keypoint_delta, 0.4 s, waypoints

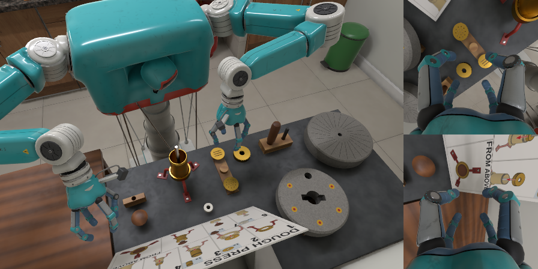R -233 601 180, 26 82 -51, -51 -34 -79, 58, tips 0 -36 123, 36 0 123, 0 36 123, -36 0 123. L 84 633 447, 1 96 -28, -94 -9 -34, 71, tips 0 42 123, 42 0 123, 0 -42 123, -42 0 123. Base. Camera 769, 0 81 59, 100 0 0

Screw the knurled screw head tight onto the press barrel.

R500500500498499496502502503t500500500i500500500m500500500r500500500 L554553492524518521475503606t500501500i500500500m500500500r500500500 B500500500
